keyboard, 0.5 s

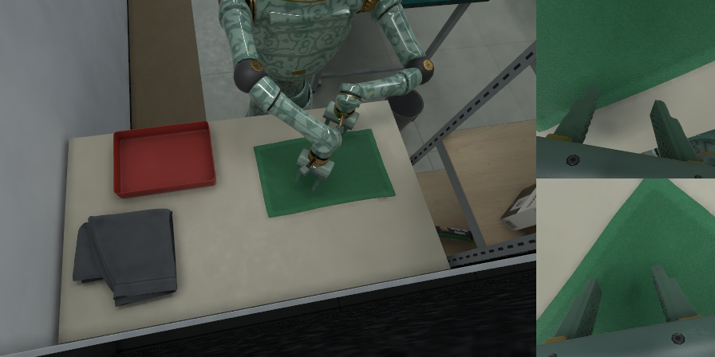R 192 1035 406, -15 94 -30, -89 0 45, 54. L 309 1040 624, 1 100 0, -88 1 47, 56. Base. Camera 1136, 5 93 37, 100 -6 0

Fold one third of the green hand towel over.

B 14 -22 5.9
